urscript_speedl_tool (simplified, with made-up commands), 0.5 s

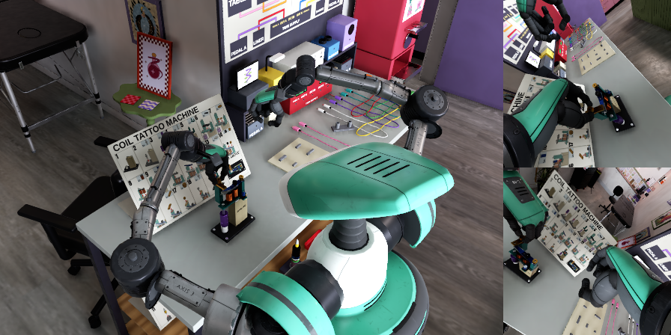R 40 752 1079, 1 100 0, -85 1 52, 7, tips 17 31 106, 18 63 108, 7 44 74, -10 40 66, -22 39 60. L -95 846 951, 5 100 1, -59 4 -81, 1, tips 13 -35 124, 19 -58 125, 6 -44 72, -9 -40 65, -22 -39 58. Base. Camera 1950, 0 65 76, 100 0 0

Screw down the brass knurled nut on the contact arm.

right: speedl(in_tool([0.000, 0.000, 0.000, 0.00, 0.00, 0.00]), a=5)
right: rq_move(236)
right: set_thumb([0.000, 0.000, 0.000])
right: set_index([0.000, 0.000, 0.000])
right: set_middle([0.000, 0.000, 0.000])
right: set_ring([0.000, 0.000, 0.000])
right: set_little([0.000, 0.000, 0.000])
left: speedl(in_tool([0.000, 0.000, 0.000, 0.00, 0.00, 0.00]), a=5)
left: rq_move(255)
left: set_thumb([-0.015, 0.014, 0.004])
left: set_index([0.012, -0.012, 0.006])
left: set_middle([0.000, 0.000, 0.000])
left: set_ring([0.000, 0.000, 0.000])
left: set_little([0.000, 0.000, 0.000])
set_base([0.000, 0.000, 0.000])
